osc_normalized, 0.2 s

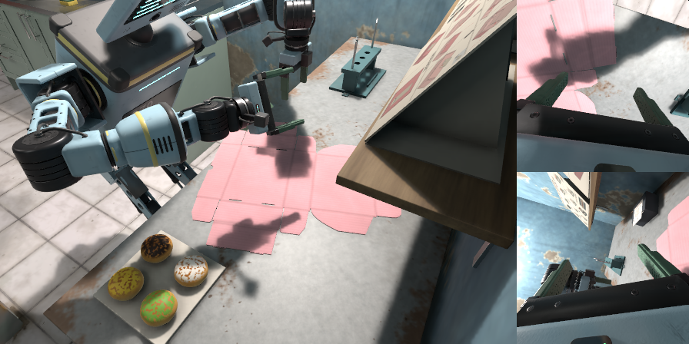R 627 -2 257, 47 88 -4, 41 -26 -87, 110. L 529 203 163, 0 0 -100, 0 100 0, 110. Camera 940 -627 657, -41 61 -67, 85 53 -3

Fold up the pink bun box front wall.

[0.190, -0.122, -0.108, 0.358, 0.534, -0.313, -1.00, 0.000, 0.000, 0.000, 0.000, 0.000, 0.000, -1.00]
